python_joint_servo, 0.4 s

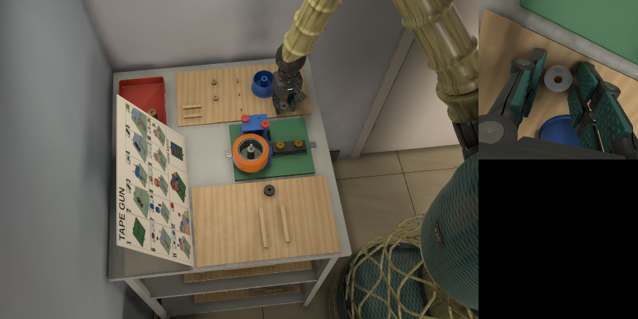R joints 145 22 -30 125 3 -14 40, 489 -532 24, 0 0 -100, 98 18 0, 37. Torso joints 661. Base. Camera 682 320 1286, -2 -46 -89, -100 7 -1
arm.servo_j([2.531, 0.391, -0.516, 2.184, 0.054, -0.242, 0.703])
arm.gripper.move(0.037)
torso.move(0.661)
base.move(0.000, 0.000, 0.000)

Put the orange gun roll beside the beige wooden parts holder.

arm.servo_j([2.538, 0.387, -0.518, 2.186, 0.054, -0.248, 0.703])
